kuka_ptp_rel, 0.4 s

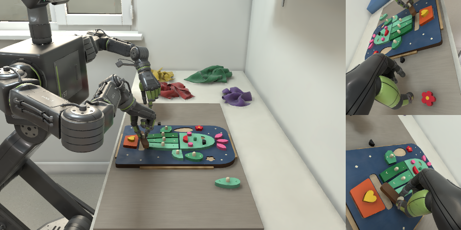R joints 86 31 -94 133 51 -72 66, 348 6 886, 0 -1 -100, 74 67 -1, 0, tips 15 37 124, 16 59 125, 7 45 63, -10 42 57, -22 41 51. L joints 107 108 -115 138 94 -53 -24, 282 300 872, 1 0 -100, -63 77 -1, 24, tips 15 -20 124, 15 -74 125, 7 -44 74, -10 -40 66, -21 -39 60. Torso joints 356. Base. Camera 646 -957 1433, -18 89 -43, 98 20 1

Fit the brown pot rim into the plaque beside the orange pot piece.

R: PTP_REL {A1 -2.85, A2 -11.93, A3 -1.02, A4 -2.20, A5 -5.63, A6 -13.73, A7 18.35}
R: SET_ring({ring_x 0.4, ring_y 1.7, ring_z -0.8})
L: PTP_REL {A1 -1.81, A2 5.74, A3 -1.75, A4 -1.64, A5 6.77, A6 -4.16, A7 -19.99}
L: GRIP(24.0)
